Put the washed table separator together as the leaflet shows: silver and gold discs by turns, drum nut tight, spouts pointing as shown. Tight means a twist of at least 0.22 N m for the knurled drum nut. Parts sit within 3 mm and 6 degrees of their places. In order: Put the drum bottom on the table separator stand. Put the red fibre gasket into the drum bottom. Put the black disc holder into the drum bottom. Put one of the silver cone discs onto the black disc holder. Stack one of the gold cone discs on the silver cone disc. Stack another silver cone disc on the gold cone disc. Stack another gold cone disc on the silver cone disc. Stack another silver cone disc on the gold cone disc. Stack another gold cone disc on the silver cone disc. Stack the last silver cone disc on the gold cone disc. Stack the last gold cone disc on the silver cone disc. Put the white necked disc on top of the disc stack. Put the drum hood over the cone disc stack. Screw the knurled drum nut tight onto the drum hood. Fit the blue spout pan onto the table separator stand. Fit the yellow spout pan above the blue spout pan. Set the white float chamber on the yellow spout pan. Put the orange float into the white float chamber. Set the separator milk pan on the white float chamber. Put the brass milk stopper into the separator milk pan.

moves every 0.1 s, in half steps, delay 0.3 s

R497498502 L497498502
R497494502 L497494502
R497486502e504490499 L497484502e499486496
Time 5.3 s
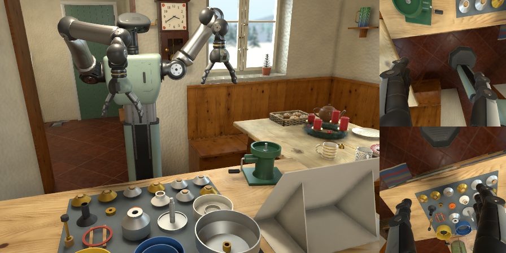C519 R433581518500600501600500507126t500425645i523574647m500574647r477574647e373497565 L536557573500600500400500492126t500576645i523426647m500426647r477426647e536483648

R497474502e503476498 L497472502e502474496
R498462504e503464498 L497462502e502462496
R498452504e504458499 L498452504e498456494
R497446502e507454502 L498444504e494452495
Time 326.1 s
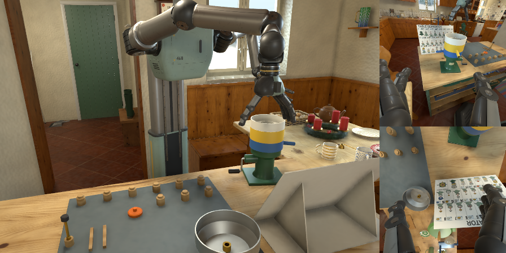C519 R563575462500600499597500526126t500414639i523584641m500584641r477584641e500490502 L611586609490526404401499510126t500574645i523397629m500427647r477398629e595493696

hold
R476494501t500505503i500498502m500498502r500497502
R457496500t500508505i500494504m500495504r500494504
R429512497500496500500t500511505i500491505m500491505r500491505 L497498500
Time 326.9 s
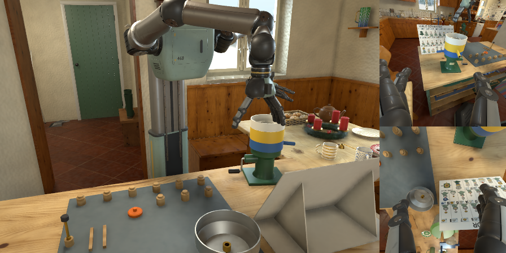C519 R554577462500600498596501527126t500422644i523578645m500578645r477578645e490487495 L612587609490526404401499510126t500574645i523397629m500427647r477398629e595493696

R402554498500486500500t500501500i500490500m500490500r500491500e418514472
R402554498500486500500t500504500i500490500m500490500r500490500e422518477
R399556497501486502500t500508500i500489500m500489500r500489500e420520481
R401556496500486500500t500510500i500489500m500489500r500489500e426522486
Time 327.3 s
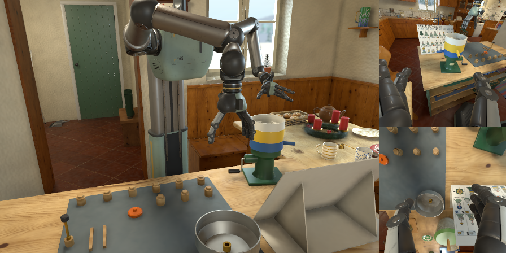C519 R532588461500600499593500536117t500429645i523563647m500563647r477564647e467489484 L611586609490526404401499510126t500574645i523397629m500427647r477398629e595493696

R401556496500486500500t500511500i500489500m500489500r500489500
R402554498500484500500t500510500i500489500m500489500r500489500e421534493
R402554498500484500500t500510499i500488500m500488500r500488500e419542497
R400558499502484499500t500510499i500488500m500488500r500488500e416548502
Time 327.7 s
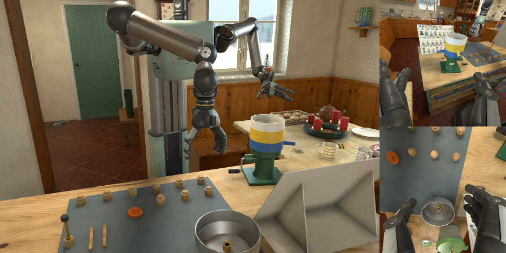C519 R511601461500600499589500546095t500437646i523550647m500550647r477551647e449493480 L611586609490526404401499510126t500574645i523397629m500427647r477398629e595493696

R401558496502486499500t500511500i500488500m500488500r500488500e422548507
R401556496500486500500t500511500i500489500m500488500r500488500e426542512
R402556498500486500500t500511500i500489500m500489500r500489500e425546518
R405556498500486500500t500511500i500494500m500495500r500495500e428550521
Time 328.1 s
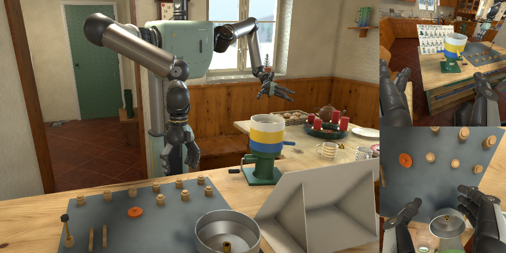C519 R490613460501600500583499556071t500448645i523537647m500537647r477537647e431501479 L611586609490526404401499510126t500574645i523397629m500427647r477398629e595493696

R405558498500486500500t500510500i500495500m500496500r500496500e434546523
R409556497500488500500t500511500i500498500e447526523
R410556499500490500500t500512500r500498500e456522521
R434542500500492500500t500503499i500498499m500498499r500498499e468522517
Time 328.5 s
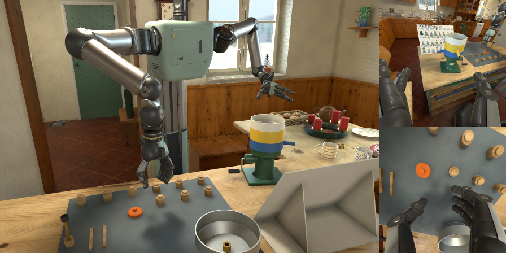C519 R469626459501600500576500565048t500460645i523526647m500526647r477526647e413512483 L611586609490526404401499510126t500574645i523397629m500427647r477398629e595493697

R453534501t500508498i500495499m500495499r500494499e474524515
R477518500499498498500t500503500i500500499m500499500r500499500
R487510500t500502500i500499500
Rt500508498i500498499m500498499r500498499
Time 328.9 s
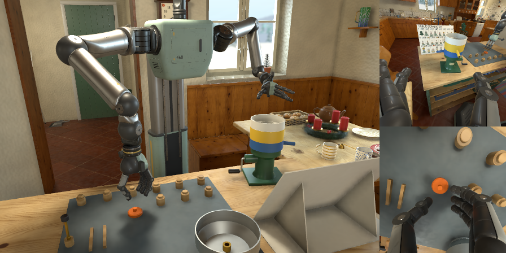C519 R452637459500600501571499570036t500470645i523523646m500524646r477524646e403517488 L611586609490526404401499510126t500574645i523397629m500427647r477398629e596493696

Rt500502500i500502500m500502500r500502500
hold
Ri500503501
hold
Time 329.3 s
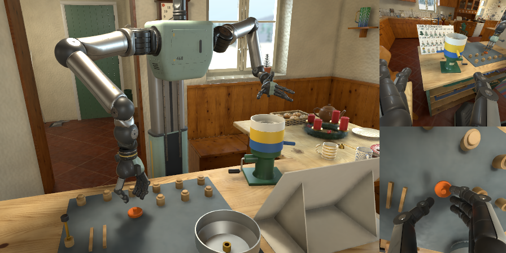C519 R450639458501600500571499570029t500475644i523521646m500522646r477522646e401519489 L611586609490526404401499510126t500574645i523397629m500427647r477398629e595493696

hold
hold
R501500502
hold
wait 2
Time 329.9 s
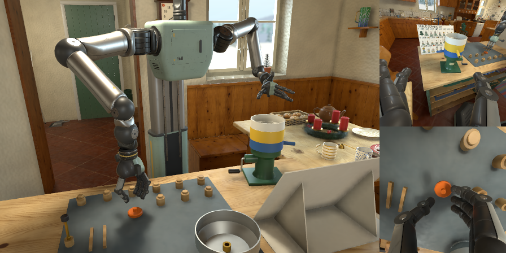C519 R450639458501600500571499570032t500475645i523524647m500524646r477524646e401519489 L611586609490526404401499510126t500574645i523397629m500427647r477398629e595493696

R501518502500498503500
R504538502
R501546502
R498544501
R498530501
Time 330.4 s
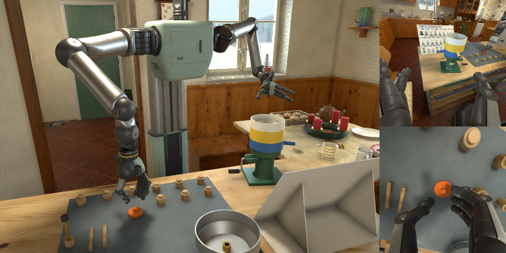C519 R451641458500600500571500571032t500475645i523524647m500524646r477524646e403520488 L611586609490526404401499510126t500574645i523397629m500427647r477398629e595493696

R498514501
hold
hold
hold
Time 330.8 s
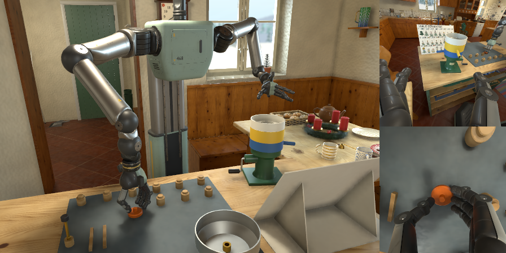C519 R451649459499600500571500571032t500475645i523524647m500524646r477524646e407524487 L611586608490526404401499510126t500574645i523397629m500427647r477398629e595493696

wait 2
Rt500503500i500497500m500497500r500497500
Rt500504500i500495500m500496500r500496500
Rm500496500r500496500
Rt500504500i500495500m500496500r500496500
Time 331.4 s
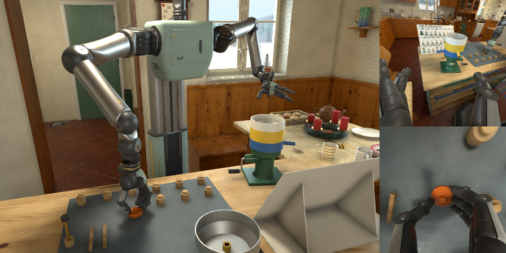C519 R451650459500600500571500571032t500475645i523524647m500524646r477524646e407525487 L611586609490526404401499510126t500574645i523397629m500427647r477398629e595493696

Rt500504500i500495500m500496500r500496500
Rt500504500i500495500m500496500r500496500
Rt500504500i500495500m500495500r500496500
Rt500504500i500495500m500496500r500496500
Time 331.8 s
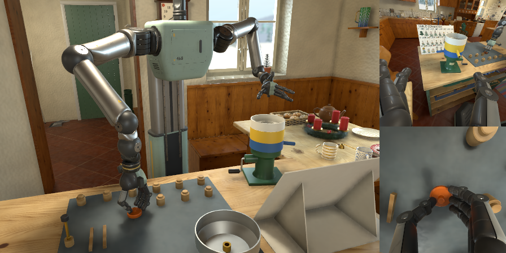C519 R451650459500600500571500571023t500479644i523519647m500520646r477519646e407525487 L611586609490526404401499510126t500574645i523397629m500427647r477398629e595493696

Rt500504500i500495500m500495500r500496500
Rt500504500i500495500m500495500r500496500
Rt500499500i500500499m500495500r500496500
Ri500501499m500499500r500496500
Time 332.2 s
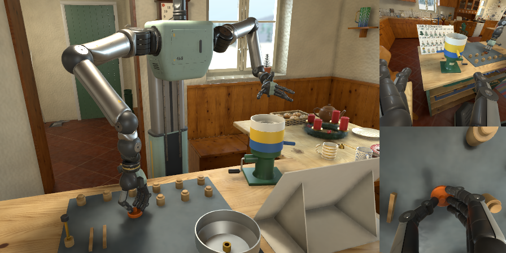C519 R451650459500600500571500571014t500483645i523513647m500515646r477515646e407525487 L611586609490526404401499510126t500574645i523397629m500427647r477398629e595493696

Rm500501500r500496500
Rr500496501
Rr500495500
Rm500499500r500500499
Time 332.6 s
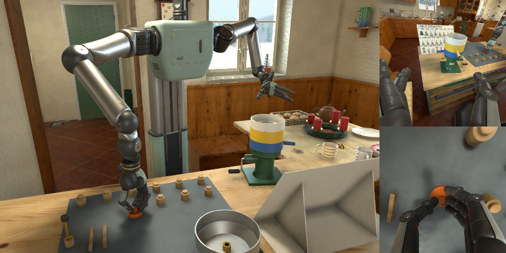C519 R451650459500600500571500571012t500482645i523513646m500512647r477510646e407525487 L611586609490526404401499510126t500574645i523397629m500427647r477398629e595493696

Rt500505499i500498500m500497499r500499499
Rt500510497i500496499m500494498r500497498
Rt500512495i500494498m500493497r500495498
Rt500510496
Rm500491497
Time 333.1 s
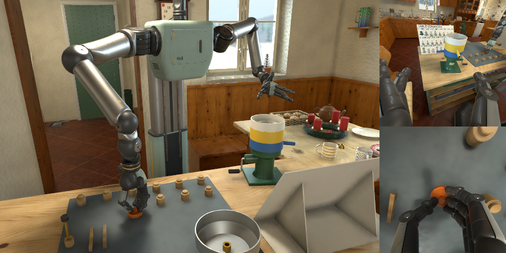C519 R451650459500600500571500571012t500482645i523513646m500512647r477507646e407525487 L611586609490526404401499510126t500574645i523397629m500427647r477398629e595493696

hold
hold
R502480503
R507460509
R526444528
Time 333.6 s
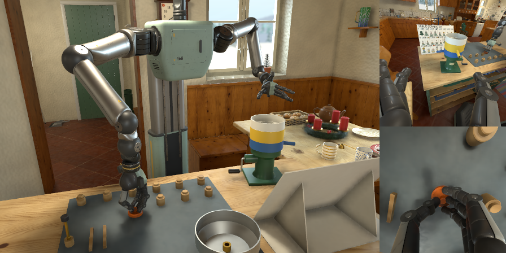C519 R451650459500600500571500571009t500486644i523508644m500513647r477502644e407525487 L611586609490526404401499510126t500574645i523397629m500427647r477398629e595493696

R548438549
R561438559e509476493
R569444566m500489496e525480486
R573448565e535488483
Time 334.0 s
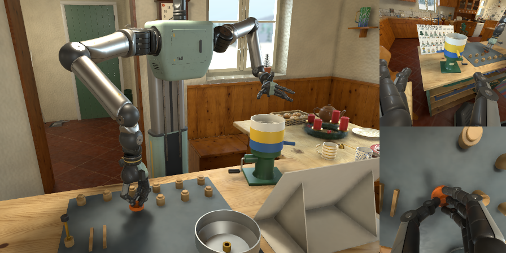C519 R454643461500600500571500571009t500487644i523508644m500513647r477502644e405522488 L611586608490526404401499510126t500574645i523397629m500427647r477398629e595493696

R572448563e541486481
R573448562500500500500
R573448565
R575448561
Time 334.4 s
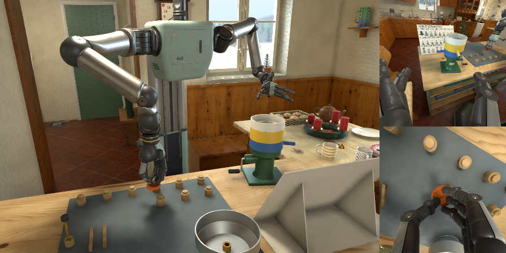C519 R469631475500600500571500571009t500487644i523508644m500513647r477502644e408518486 L611586609490526404401499510126t500574645i523397629m500427647r477398629e595493697

R575448558
R576448555e585472482 Le502500499
R582444553e597450485
R582444550e604446493
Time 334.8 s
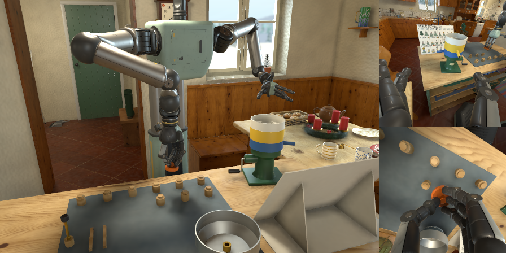C519 R485619488500600499571501571009t500487644i523508644m500513647r477502644e420514481 L611586609490526404401499510126t500574645i523397629m500427647r477398629e595493696

R582446548e600442501
R581446543e596442509
R582444538t500506498m500488496e596438519
R584444534e590444524
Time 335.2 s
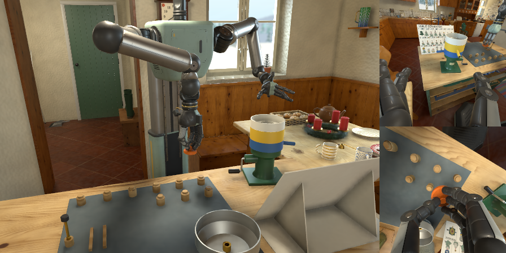C519 R503607500499600500571501571009t500487644i523508644m500513647r477502644e440506478 L611586609490526404401499510126t500574645i523397629m500427647r477398629e595493696

R586446529e582456528
R588444523e582448538
R590444519e579450543
R592446517e577466544
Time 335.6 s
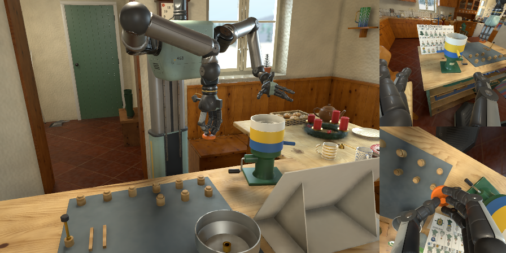C519 R522596508499600500571501571009t500486644i523508644m500513647r477502644e461492482 L611586609490526404401499510126t500574645i523397629m500427647r477398629e595493696

R593450519502500499500e577482544
R594456521e579486550
R595466525e584488559
R600476528e589480575
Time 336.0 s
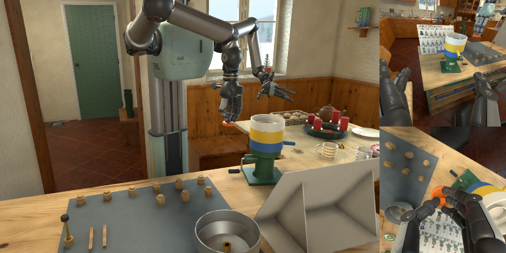C519 R543584512499600500570501571009t500486644i523508644m500513647r477502644e478483490 L611586609490526404401499510126t500574645i523397629m500427647r477398629e595493696

R600488531500500500500e590494580
R591510536e586520575
R577532537
R550540525
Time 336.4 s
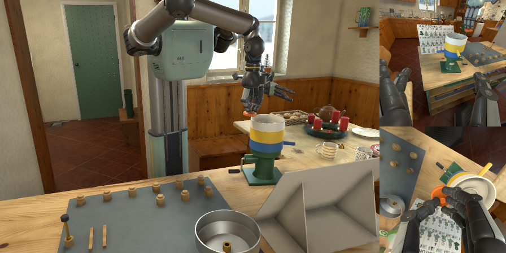C519 R564577517499600501570501571009t500486644i523508644m500513647r477502644e496479503 L611586609490526404401499510126t500574645i523397629m500427647r477398629e595493696

R521538511
R501526502
R496512501
R496504501
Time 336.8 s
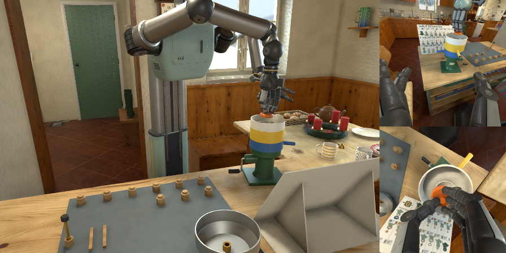C519 R582582524498600501570501571009t500486644i523508644m500513647r477502644e511485517 L612587609490526404401499510126t500574645i523397629m500427647r477398629e595493696

hold
hold
hold
Ri500499500m500488495r500499500
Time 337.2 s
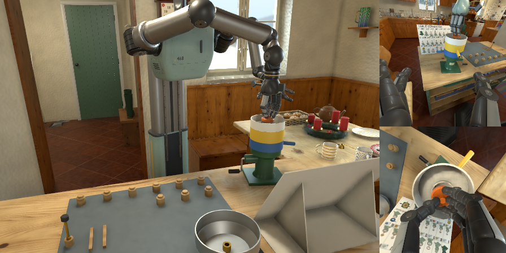C519 R582586524498600501570501571009t500486644i523508644m500513647r477502644e512488517 L611586609490526404401499510126t500574645i523397629m500427647r477398629e595493696

hold
R494496499
R493496501
hold
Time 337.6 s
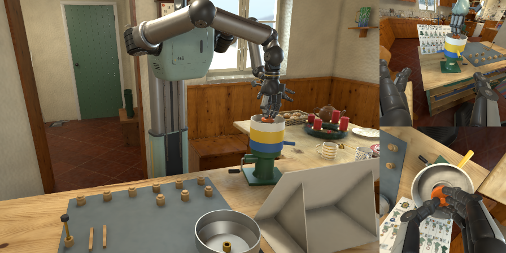C519 R583586525498600500570501571009t500486644i523507644m500513647r477502644e512488517 L611586609490526404401499510126t500574645i523397629m500427647r477398629e595493696

R496498501
hold
hold
hold
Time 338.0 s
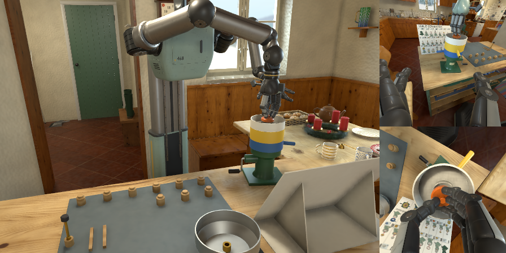C519 R582586524498600500570501571009t500486644i523507644m500512647r477501644e512488517 L611586609490526404401499510126t500574645i523397629m500427647r477398629e595493696

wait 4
R497506502502500496500
R497516502502500493500
R496520501
R496518501
R497512502
R497506502t500507498m500487494
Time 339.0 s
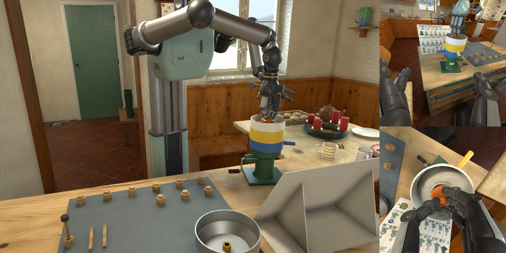C519 R582588525501600502570498571009t500486644i523507644m500512647r477501644e511489515 L611586609490526404401499510126t500574645i523397629m500427647r477398629e595493696

hold
hold
hold
Rt500504499m500494498
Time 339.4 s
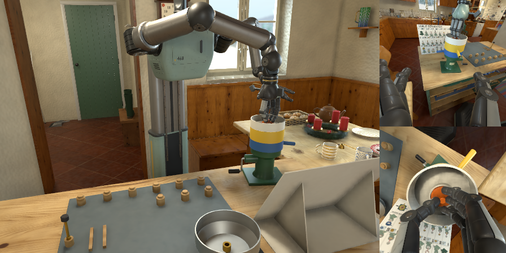C519 R582591525501600502570498571009t500486644i523507644m500512647r477501644e511491514 L611586609490526404401499510126t500574645i523397629m500427647r477398629e595493696

R497496500t500500499m500500501
Rt500499500i500501500m500501500r500501500
R496494501
R496478501t500499500i500502500m500500499r500502500
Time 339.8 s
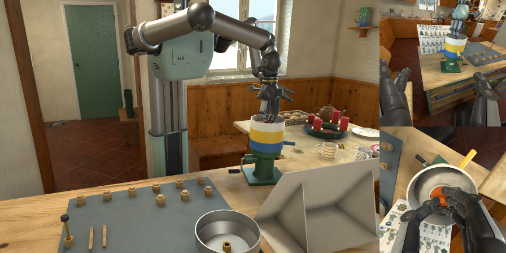C519 R582591525501600502570498571009t500485645i523507644m500512647r477501644e511491514 L611586609490526404401499510126t500574645i523397629m500427647r477398629e595493696

R492458493t500499500i500502500m500501499r500502500
R477446470500498500500t500495500i500506501m500505500r500506501
R460444445498494501500t500491500i500511502m500508500r500515502
R447462425495488504500t500490500i500513502m500509500r500517502
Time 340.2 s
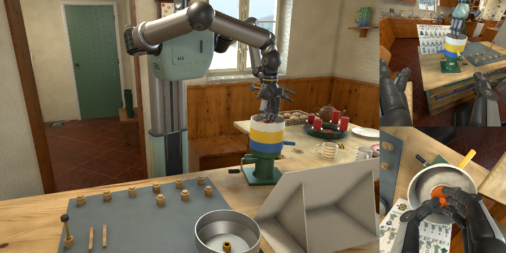C519 R582589525501600502570498571012t500484645i523508644m500514647r477502644e511490514 L611586609490526404401499510126t500574645i523397629m500427647r477398629e595493696

R440486413493484508500t500494500i500510501r500515501
R437506409493480508500i500507501r500509501
R441518414491480507500
R442530416488478507500r500503500
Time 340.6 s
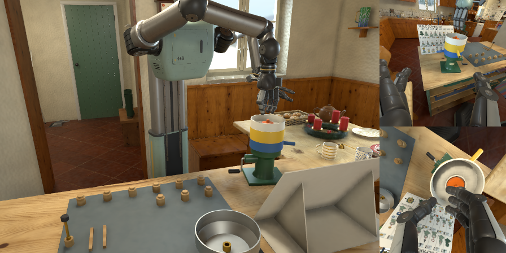C519 R577579516501600501568499573023t500478645i523515646m500519647r477511645e503482509 L611586609490526404401499510126t500574645i523397629m500427647r477398629e595493696

R444538417488476507500
R445544419489476506500r500501500e484508482
R443548420489476506500e482520476
R444550422486474505500e472540464
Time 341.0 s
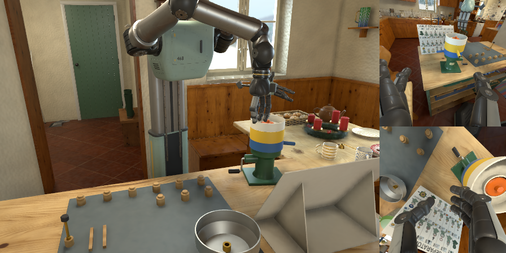C519 R563583494495600493554509584032t500474645i523523647m500524647r477523647e496481503 L611586609490526404401499510126t500574645i523397629m500427647r477398629e595493696

R444554422486474505500e469550460
R444556422486474505500e467548464
R447556425487476503500e467548467
R447558425487476503500e459552466
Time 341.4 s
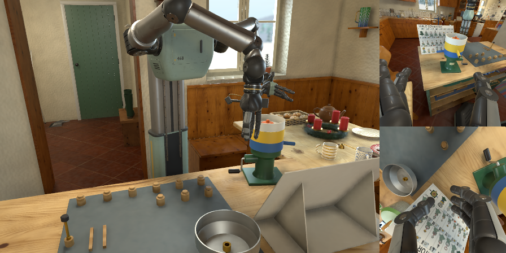C519 R551594476493598483537518591032t500474645i523524647m500524647r477524646e491486496 L611586609490526404401499510126t500574645i523397629m500427647r477398629e595493696

R447560425486476501500e453560466
R448560426487476500500e447564468
R447562425488478501500e442572471
R451558430488480501500e448564479
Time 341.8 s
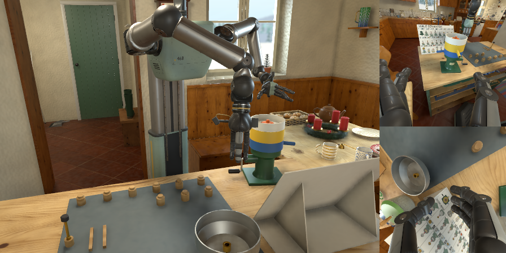C519 R540607459494596473518528594032t500474645i523524647m500524647r477524646e482497488 L611586609490526404401499510126t500574645i523397629m500427647r477398629e595493696

R453558436489482499500
R465546451492486499500e468538492
R477534470494492499500e479536496
R488520484497496500500e489526499
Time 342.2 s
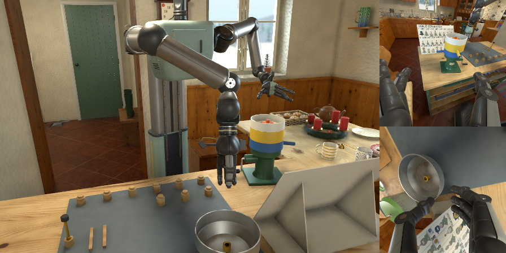C519 R529620442499593464502536593032t500474645i523524647m500524647r477524646e470511482 L611586609490526404401499510126t500574645i523397629m500427647r477398629e595493696

R492510493499498498500e494514499
R496502498e500504500
hold
hold
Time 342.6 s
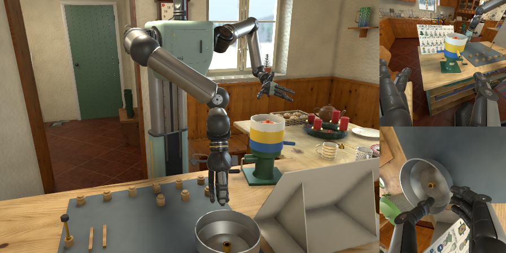C519 R524629434501592460495540592032t500474645i523524647m500524647r477524646e465518481 L611586609490526404401499510126t500574645i523397629m500427647r477398629e595493697

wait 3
R498498501
hold
hold
R498498501
hold
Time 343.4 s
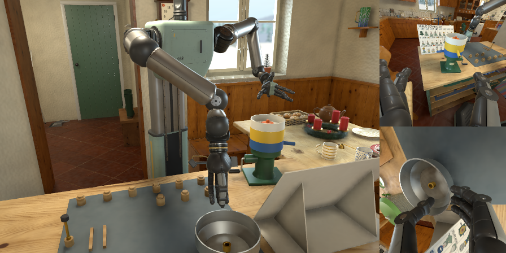C519 R524629434502592460495540591032t500474645i523524647m500524647r477524646e464518481 L611586609490526404401499510126t500574645i523397629m500427647r477398629e595493696

hold
R501516504
R505534509497498500500
R502548509
R498552501
R496550501500500500500
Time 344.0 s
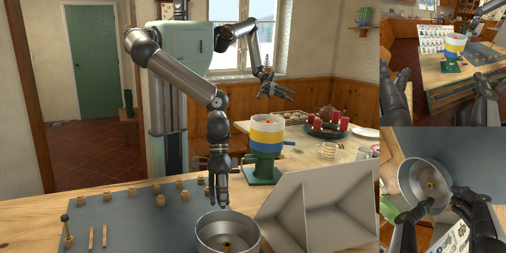C519 R525632435502592460495540591032t500474645i523524647m500524647r477524646e465519481 L611586609490526404401499510126t500574645i523397629m500427647r477398629e595493696

R496538501
R497522500
R497510500
R497504502
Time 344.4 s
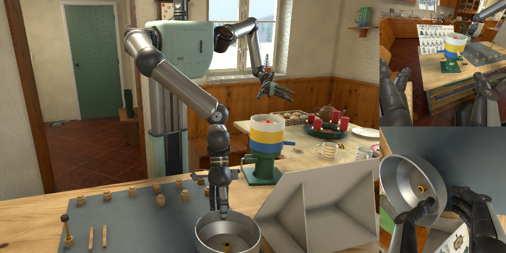C519 R525642435502591459494541591032t500474645i523524647m500524647r477524646e468527483 L611586609490526404401499510126t500574645i523397629m500427647r477398629e595493696

hold
hold
hold
Rt500504500i500496500m500496500r500497500
